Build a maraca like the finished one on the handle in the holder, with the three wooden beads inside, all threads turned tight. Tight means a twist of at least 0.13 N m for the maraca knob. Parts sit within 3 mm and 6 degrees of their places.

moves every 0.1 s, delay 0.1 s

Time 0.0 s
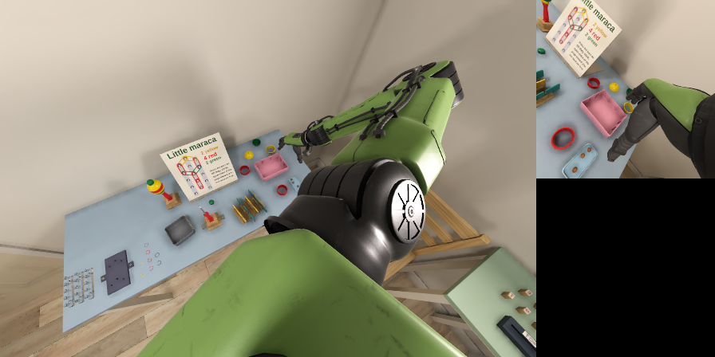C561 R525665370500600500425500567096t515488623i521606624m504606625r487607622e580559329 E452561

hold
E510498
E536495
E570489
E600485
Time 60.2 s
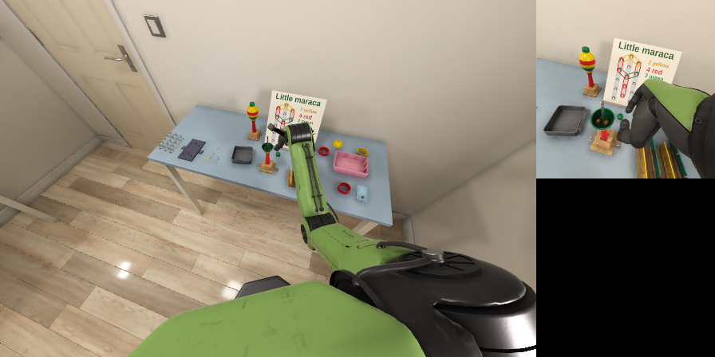C555 R515636382462591517542500591007t518531606i518563608m507543574r490540566e541626285 E488555

R550508475499514498500
R550508476499514498500
R550510476498515498500
R550510476498515498500
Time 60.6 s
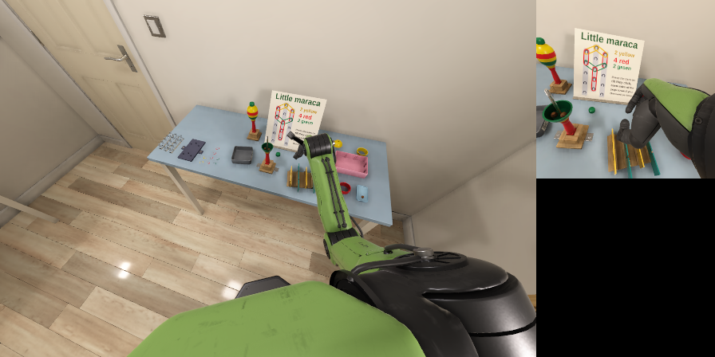C555 R536639372469592523559500581007t518531606i518563608m507543574r490540566e557629276 E488555

R550511476498516498500
R549512476498517498500
R549512477497518498500
R548512477497518498500
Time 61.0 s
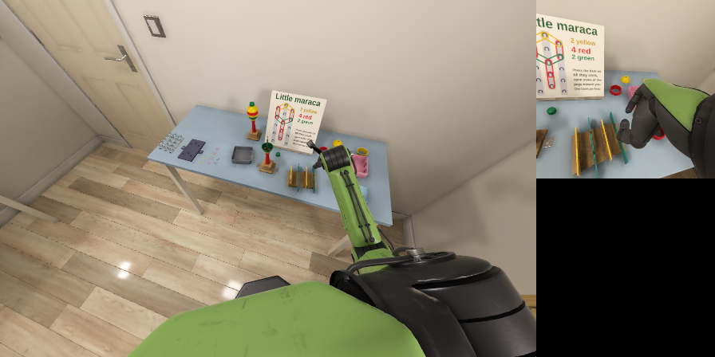C555 R559644361478594527578500562007t518531606i518563608m507543574r490540566e574626267 E488555

R546513478497518498500
R543514479497518498500
R541513481497519498500
R538513483497519499500
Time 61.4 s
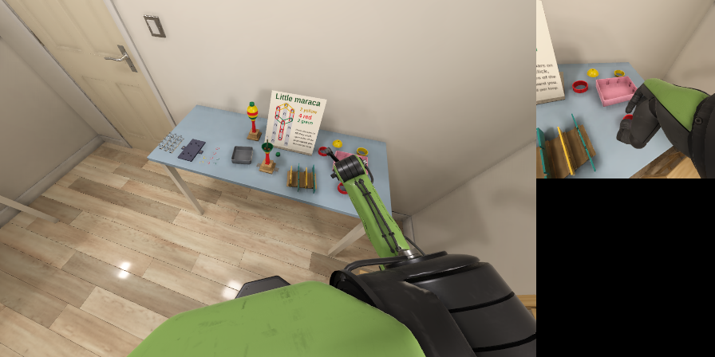C555 R577650352488595528592500540007t518531606i518563608m507543574r490540566e585622261 E488555

R535512484497519499500
R532513485497519499500
R530513486497519499500
R528514487497518499500
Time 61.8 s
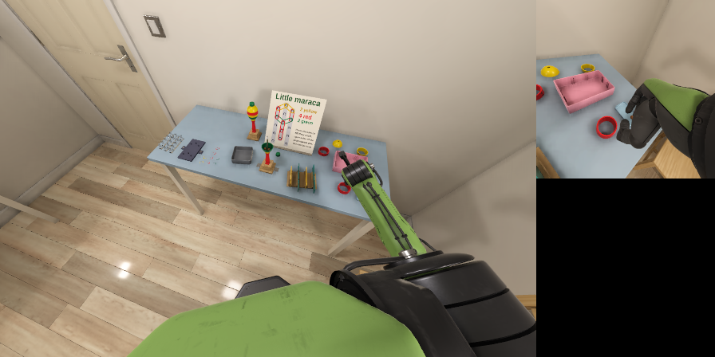C555 R591656346496596526599500513007t518531606i518563608m507543574r490540566e590619259 E488555

R526515489497518499500
R523516491498516500500
R517516494498510500500
R512514497
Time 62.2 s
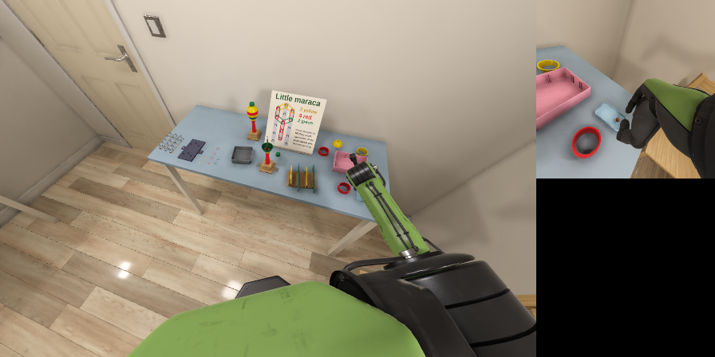C555 R600663342502597523600500492007t518531606i518563608m507543574r490540566e590618260 E488555

R506509499499500500500
R503505499
R500501500500499500500
hold
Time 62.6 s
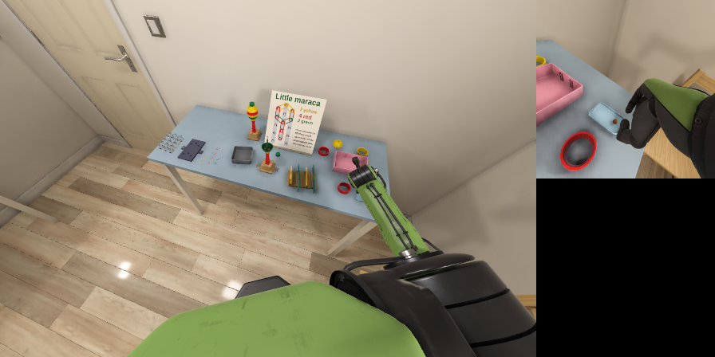C555 R602665342502597522600500492007t518531606i518563608m507543574r490540566e590619260 E488555

hold
hold
hold
R504508503499496500500
R508516507499492500500
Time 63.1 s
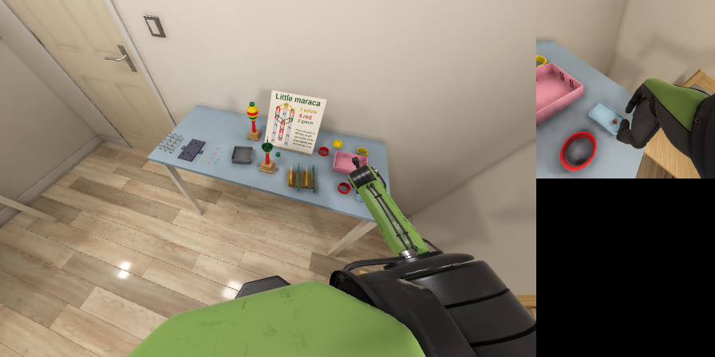C555 R603666342501598522600500494007t518531606i518563608m507543574r490540566e590618260 E488555

R508522507499489500500
R506523506499488500500
R504521503499488500500
R502517501500489500500
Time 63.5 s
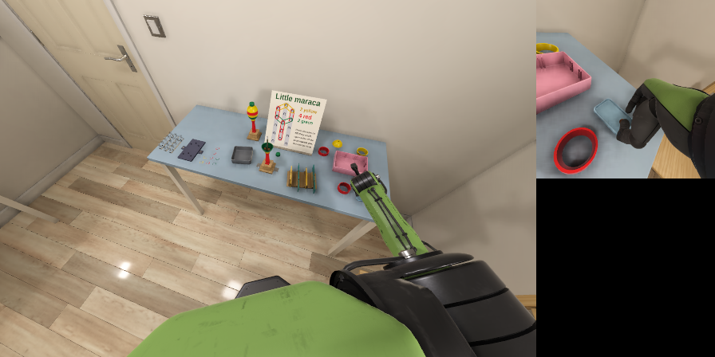C555 R606676345497598520599500513007t518531606i518563608m507543574r490540566e590619258 E488555

R500513500500491500500
R500509500500494500500
R500505500500497500500
hold
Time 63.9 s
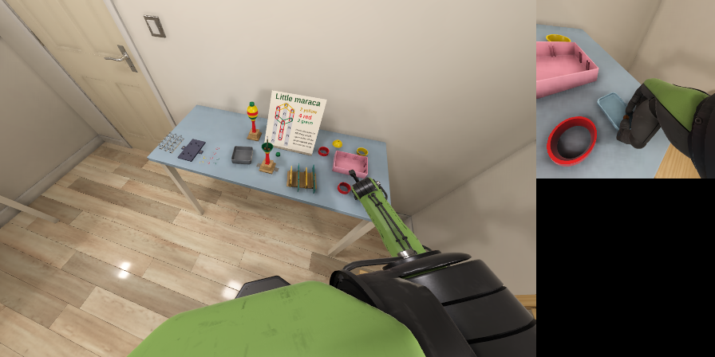C555 R606679345496598520598500520007t518531606i518562608m507543574r490540566e590620257 E488555

R499501500500499500500
R500501500t500504500i501496500
Rt500505500i501495500
Ri501495500
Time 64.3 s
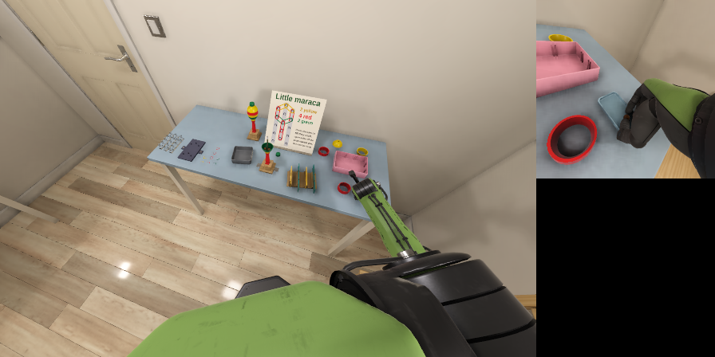C555 R606680345496598520598500521001t518535606i519559608m507543574r490540566e590619257 E488555

Ri500495500
Rt500498499i500499499
Rt500500499i500497498m500500498r500500499
Rt500502498m500500497r500500497
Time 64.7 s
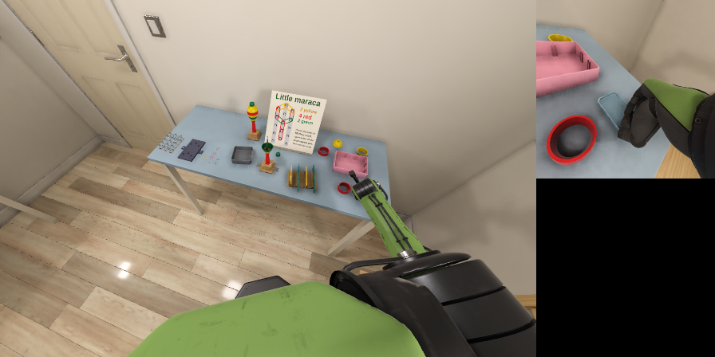C555 R606680345496598520598500521001t518534606i519557607m507543573r490540565e590619256 E488555

R499498500500502500500t500504499i500497499m500500497
R499494500500504500500i501496499m500500497r500500497
R499491500500506500500i501497499m500500497r500500497
R500489500501507500500t500502499m500500497
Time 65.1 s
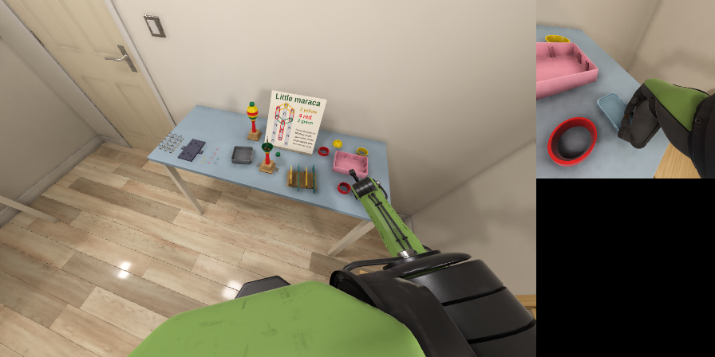C555 R605678345497598520599500516000t517535606i519557608m507544570r490540562e590619257 E488555

R500488500500507500500i500498499r500501498
R500488501500507500500
R500491501500506500500r500501500
R500495500
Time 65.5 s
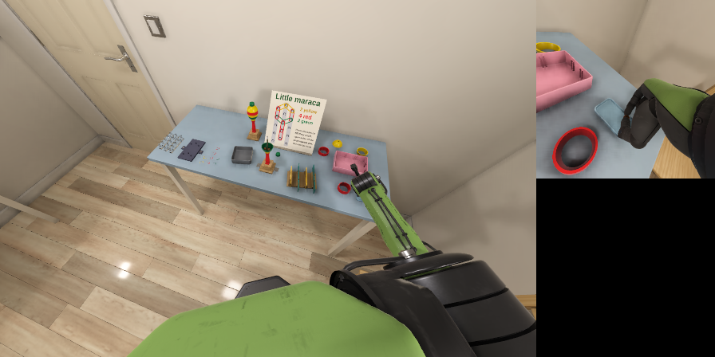C555 R605673345499598521600500506000t517535606i519557608m507543568r490541560e590619259 E488555

hold
hold
hold
R491492504500496500500
R481484507501492500500
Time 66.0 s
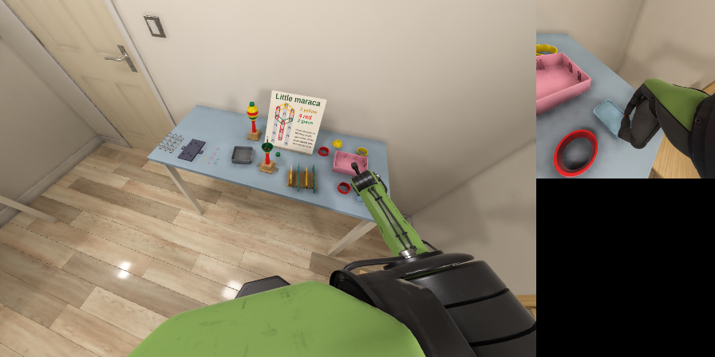C555 R605673345499598521600500506000t517535606i519557608m507543568r490541560e590619259 E488555

R473481511502487500500
R470483512502484500500
R467484514502483501500
R465485514502483501500
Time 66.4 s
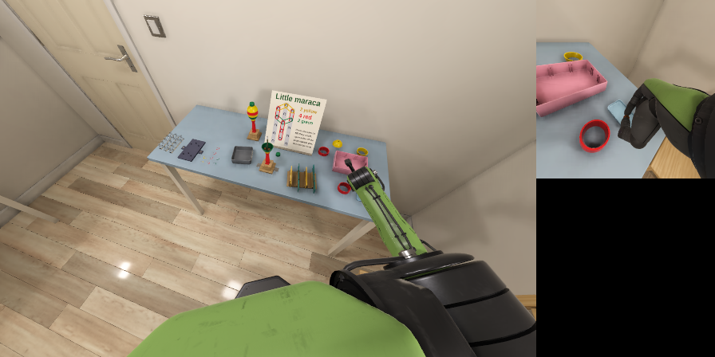C555 R592664350494597522596500528000t517535606i519557608m507543568r490541560e588620259 E488555

R462485516502482501500
R460485517502482501500
R457485518502482501500
R455484519503482502500
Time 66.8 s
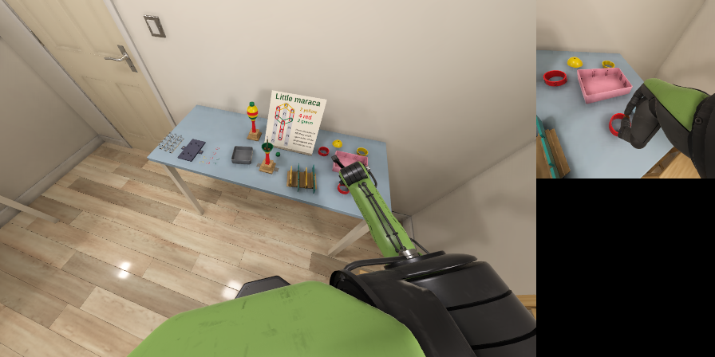C555 R576658357487597522586500551000t517535606i519557608m507543568r490541560e582624262 E488555

R453485519503483502500
R452485520503484502500
R452486520502484502500
R452487520502485502500
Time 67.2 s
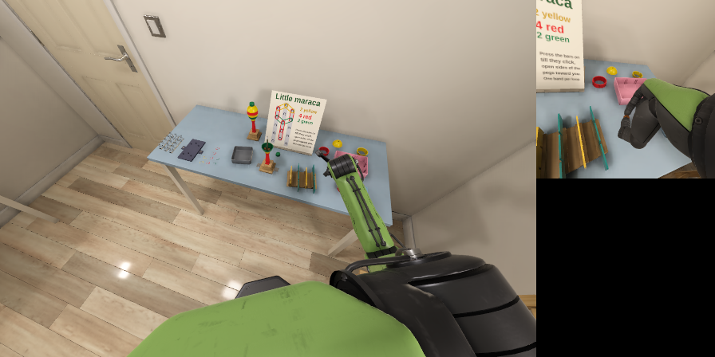C555 R557651365479595522571500570000t517535606i519557608m507543568r490541560e570628268 E488555

R451488520502486503500
R451488520502486503500
R451488520502486503500
R451490520502487503500
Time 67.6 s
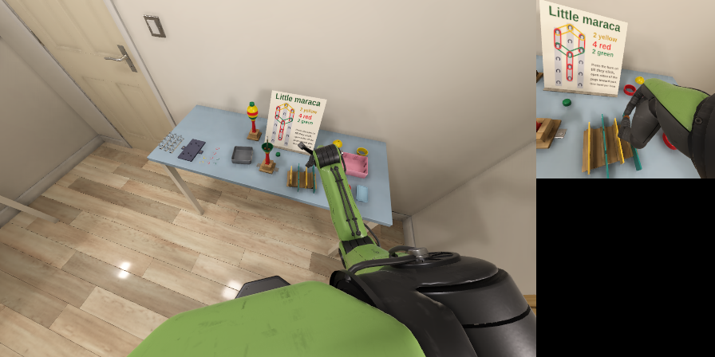C555 R539647372472594519557500582000t517535606i519557608m507543568r490541560e554629276 E488555

R452491520502488503500
R453492520502489503500
R456494518502490503500
R459495517502491503500
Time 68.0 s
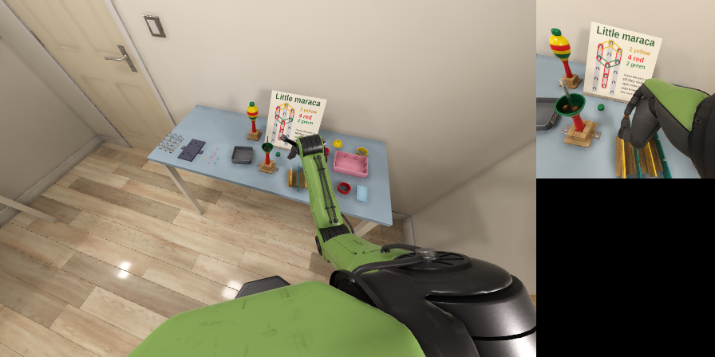C555 R517643382465592516541500591000t517535606i519557608m507543568r490541560e540627284 E488555

R465498514501493502500
R470500512501494502500
R476502509501495502500t501501500i501497498
R483503506
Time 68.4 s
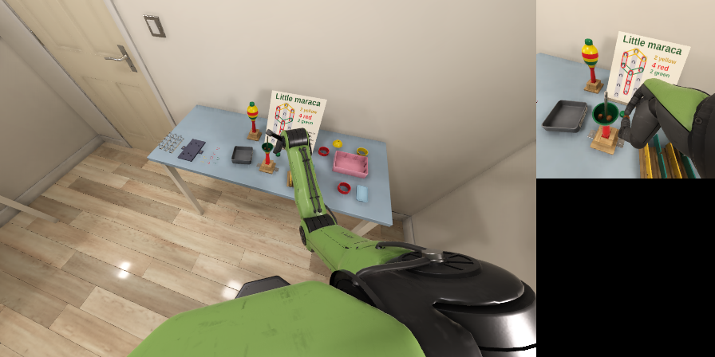C555 R506643386461591514533500594000t517535606i519557608m507543568r490541560e532624288 E488555

R490503504500498501500
R496502502
hold
hold
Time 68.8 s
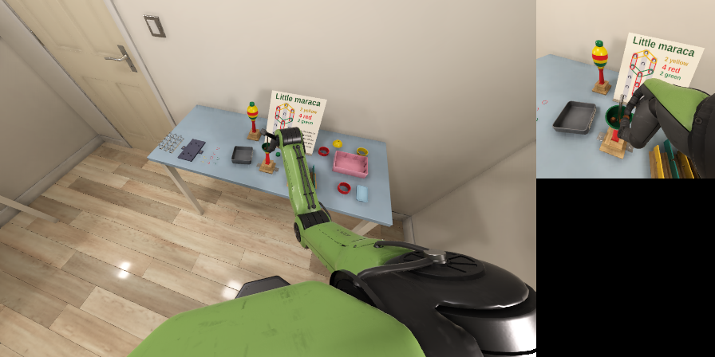C555 R502644388460591513531500595001t518534606i519556608m507543568r490541560e530623289 E488555

Ri500498499
R500499499t500501500i500499500
Rt500499500i500501500
R500498500t500497501i500502500
Rt500496500i500504500
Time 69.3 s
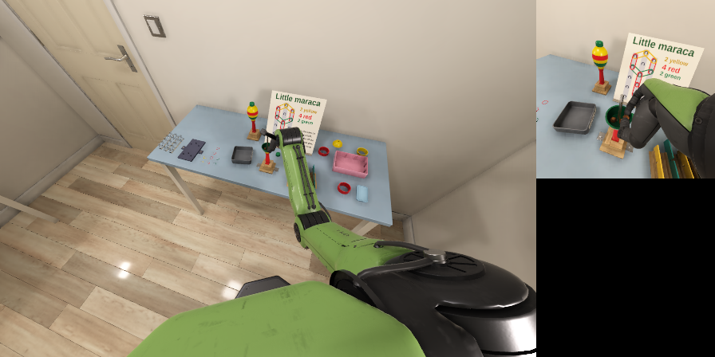C555 R502643388460591513531500595002t518533607i519557608m507543568r490541560e530623289 E488555

Ri500505500m500500501r500500501
Rt499500500i499504500m500500503r500499503
Rm500500505r500499504
Rr500499504
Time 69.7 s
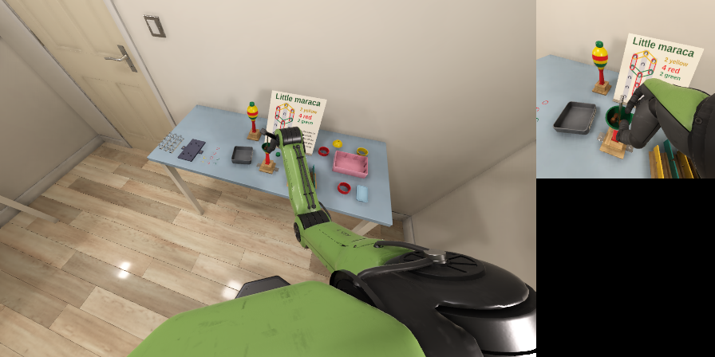C555 R502643388460591513531500595007t517531607i518562608m507543571r490540563e530623289 E488555

Rm499500503
R501498499t500495501i499505500
R505488498500501500500t499488500i498513500r500500501
R512478497500504500500t498484504i497520507m500500501
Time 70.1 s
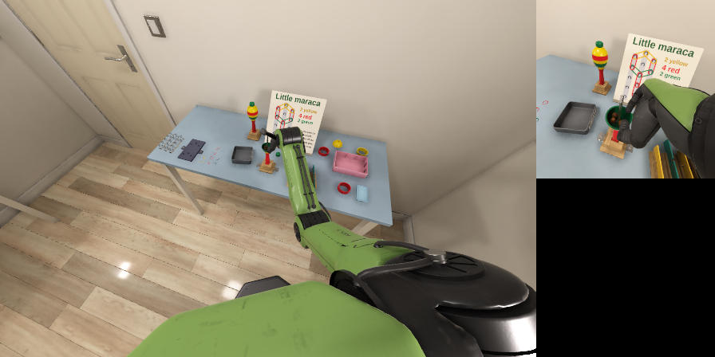C555 R503641387460591513531500595015t517526608i517568608m506543574r490540565e531623289 E488555

R521474497501508502500t497484511i498520514
R528479498501511504500t497485513
R531489500502514505500
R532499503503514506500t499496503
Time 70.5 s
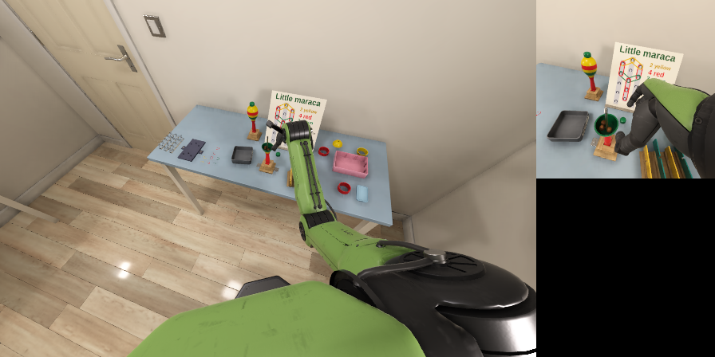C555 R511633387459589520543500590043t514508620i515588622m506543574r490540566e537623290 E488555

R530507504503513505500
R526510504502511504500t501500500
R516507503t502499500
R506503501501502501500
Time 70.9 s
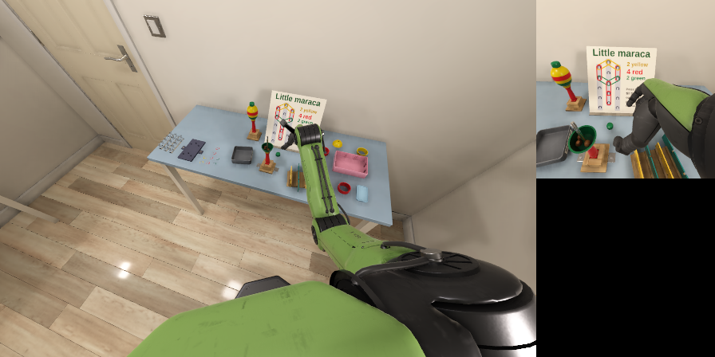C555 R523635389457585530557500582045t514506621i515588622m506543574r490540566e544625287 E488555

R501500500t500499500
hold
hold
hold
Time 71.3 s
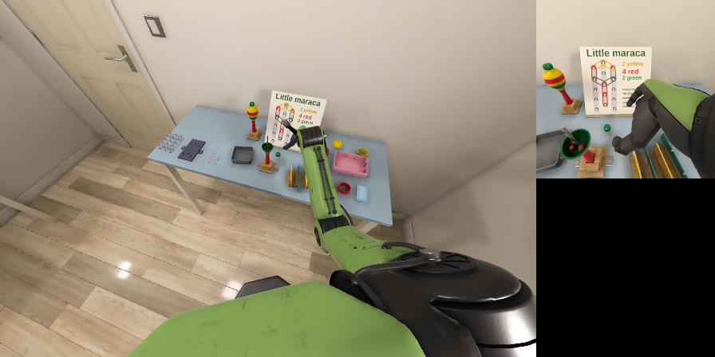C555 R523636389457585531558500581046t514505621i515589622m506543574r490540566e545625287 E488555

Rt500499501i500501501
Rt500495502i500506502
Rt501491503i500510503
Rt501486502i500514501
Rt502487500i500508500
Rt500492499i501505499
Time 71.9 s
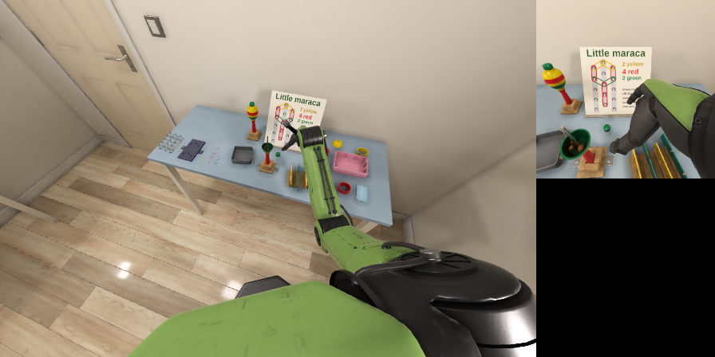C555 R523636389457585531558500581068t516490624i515604624m506543574r490540566e545625287 E488555

Ri500502499
hold
hold
Ri500503499 B504500495
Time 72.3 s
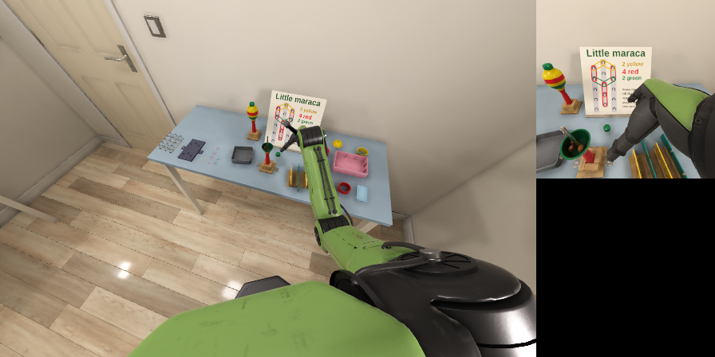C555 R523636389457585531558500581070t515487623i515602625m506543574r490540566e545625287 E488555

B514500483
B528499466
R501502503 B542498449
B552497438
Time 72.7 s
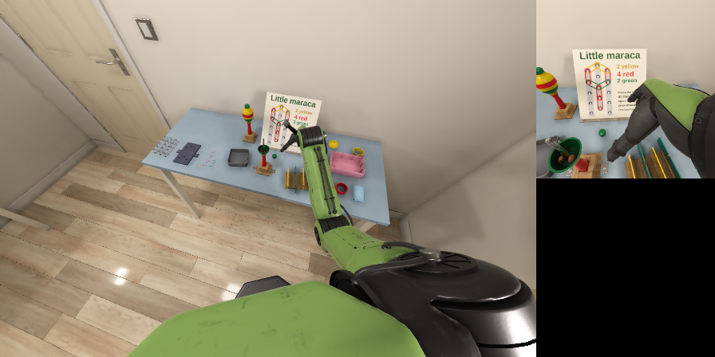C555 R524635389457585531558500581071t515487623i515604624m506543574r490540566e545625288 E488555

R501502502500500500500 B558497432
B559496430
R501500499 B558496431
B551497438
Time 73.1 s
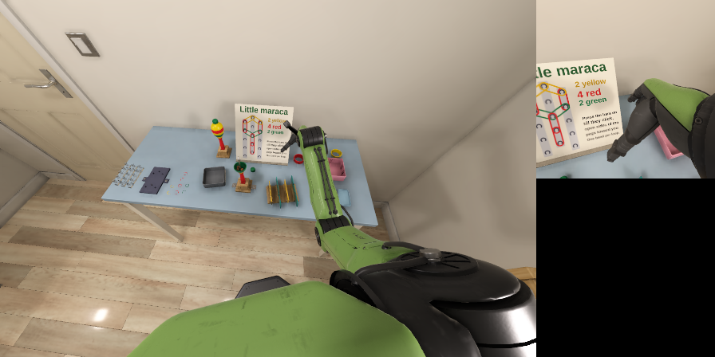C555 R524636389457585531558500581071t515487623i515604624m506543574r490540566e545625286 E488555

B542498452
R500499499 B529499466
R499498498500500500500 B515499482
hold
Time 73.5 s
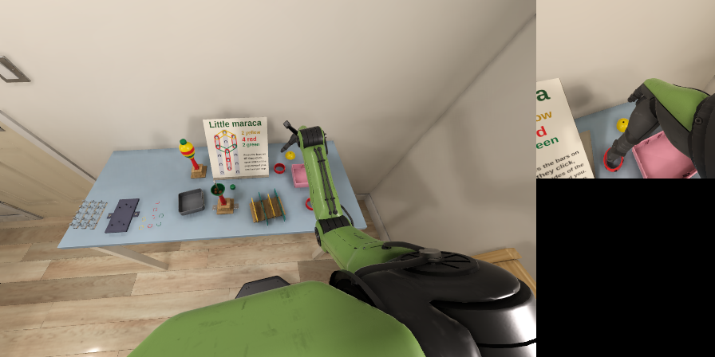C555 R523636388457585531558500581071t515487623i515604624m506543574r490540566e545625286 E488555

R499497497
hold
hold
hold
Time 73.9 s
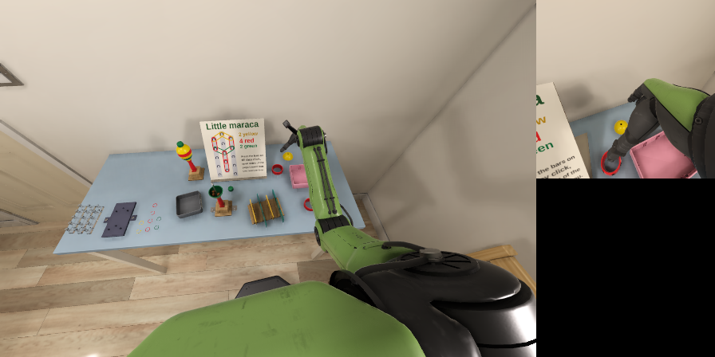C555 R523636389457585531558500582071t515487623i515604624m506543574r490540566e545625287 E488555

hold
hold
B500500500
hold
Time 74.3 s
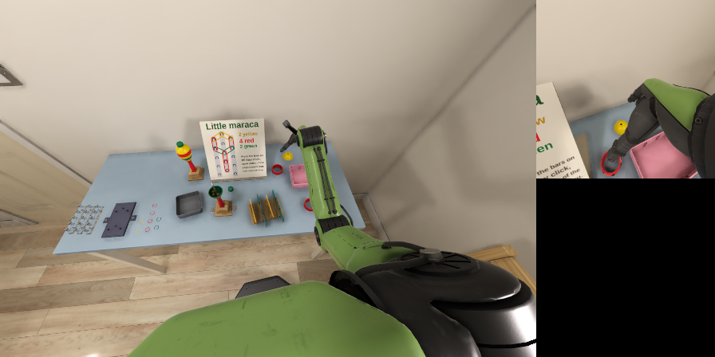C555 R523636389457585531558500582071t515487623i515604624m506543574r490540566e545625287 E488555

hold
hold
hold
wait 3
R513503498501504501500t500511501i500494501
